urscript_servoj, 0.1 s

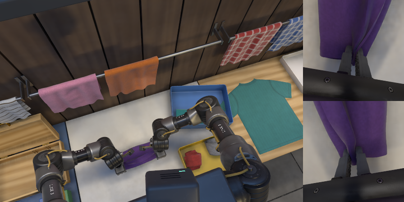R joints 55 16 -107 96 -61 -38 73, 353 -97 21, 4 6 -100, 100 3 5, 12. L joints 55 18 -106 98 -63 -36 76, 344 109 23, 1 -5 -100, -100 -4 0, 9. Torso joints 881. Camera 110 24 1284, 39 -14 -91, -33 -94 0
servoj([0.9662, 0.2831, -1.8708, 1.6814, -1.0682, -0.6550, 1.2692]) # right
rq_move(227) # right
servoj([0.9538, 0.3177, -1.8467, 1.7032, -1.0942, -0.6321, 1.3291]) # left
rq_move(234) # left
set_torso([0.881])

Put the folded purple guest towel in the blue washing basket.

servoj([0.9637, 0.2819, -1.8739, 1.6760, -1.0613, -0.6541, 1.2563]) # right
rq_move(236) # right
servoj([0.9526, 0.3172, -1.8475, 1.7005, -1.0935, -0.6296, 1.3261]) # left
rq_move(245) # left
